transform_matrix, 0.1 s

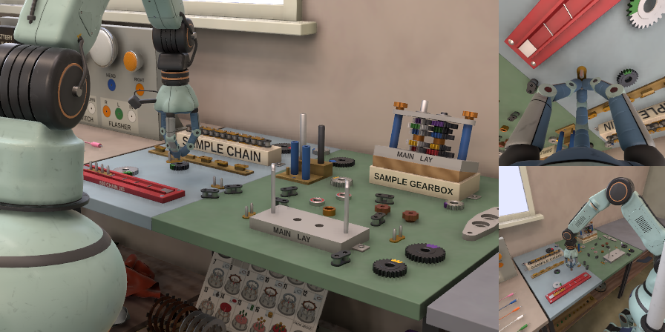R 443 201 73, 1 0 -100, 90 43 1, 1, tips 0 -8 146, 7 4 146, -8 5 146. Base. Camera -628 -909 480, 73 62 -28, 64 -77 -1
matrix: -0.435 0.901 0.005 0.443 0.901 0.435 0.001 0.201 -0.001 0.005 -1.000 0.073; gripper: 0.001; thumb: 0.000 -0.008 0.146; index: 0.007 0.004 0.146; middle: -0.008 0.005 0.146
base: 0.000 0.000 0.000

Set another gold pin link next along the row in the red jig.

matrix: -0.127 0.992 0.003 0.415 0.992 0.127 0.006 0.228 0.006 0.004 -1.000 0.074; gripper: 0.000; thumb: 0.000 -0.001 0.142; index: -0.003 -0.002 0.139; middle: 0.003 -0.002 0.139
